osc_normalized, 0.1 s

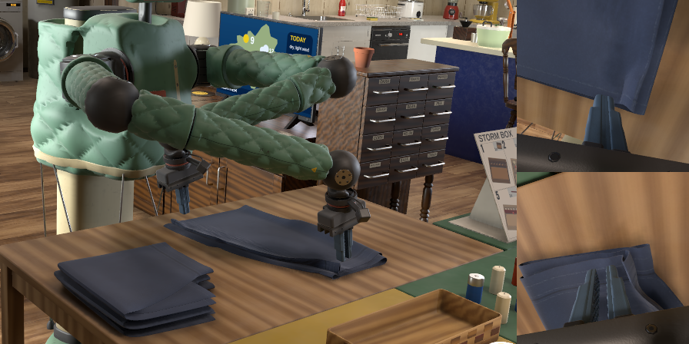R 899 -223 48, 5 20 -98, -23 -95 -21, 10. L 438 -238 47, 4 20 -98, -23 -95 -21, 0. Base. Camera 1678 -1734 694, -54 80 -27, 81 58 7

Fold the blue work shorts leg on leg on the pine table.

[-0.003, -0.014, -0.034, -0.046, 0.010, 0.001, 0.87, -0.003, -0.009, -0.032, -0.049, 0.011, 0.001, 0.99, 0.000, 0.000, 0.000]
